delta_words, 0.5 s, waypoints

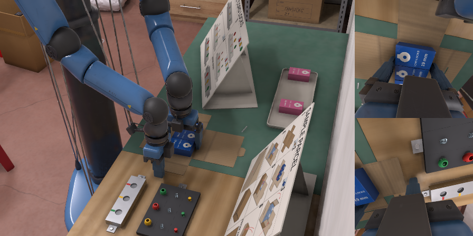R -117 999 931, -3 99 -10, -35 -10 -93, 0. L -44 998 1064, 0 100 0, -94 0 35, 94. Base. Camera 1012, -4 65 76, 100 6 0

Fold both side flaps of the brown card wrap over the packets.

R down 2 near 1 tipaway 0 open 1 L right 6 up 37 away 15 tipaway 0 B500500499
